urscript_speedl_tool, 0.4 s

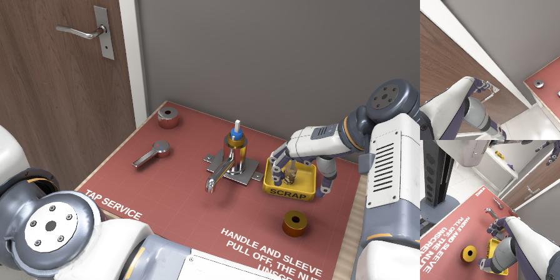R 177 513 458, 0 100 1, -90 -1 44, 60, tips 15 9 124, 24 84 125, 7 84 125, -10 40 66, -21 39 60. L -308 270 758, 0 100 0, -45 0 -89, 96, tips 15 12 123, 21 -106 124, 4 -106 125, -13 -107 122, -28 -104 102. Camera 1487, 2 67 74, 100 -3 0

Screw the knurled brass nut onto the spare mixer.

speedl(in_tool([0.014, -0.022, 0.140, 0.00, 0.01, 0.16]), a=5) # right
rq_move(95) # right
set_thumb([0.000, 0.000, 0.000]) # right
set_index([0.000, 0.000, 0.000]) # right
set_middle([0.000, 0.000, 0.000]) # right
set_ring([0.000, 0.000, 0.000]) # right
set_little([0.000, 0.000, 0.000]) # right
speedl(in_tool([0.000, 0.000, 0.000, 0.00, 0.00, 0.00]), a=5) # left
rq_move(0) # left
set_thumb([0.000, 0.000, 0.000]) # left
set_index([0.000, 0.000, 0.000]) # left
set_middle([0.000, 0.000, 0.000]) # left
set_ring([0.000, 0.000, 0.000]) # left
set_little([0.000, 0.000, 0.000]) # left
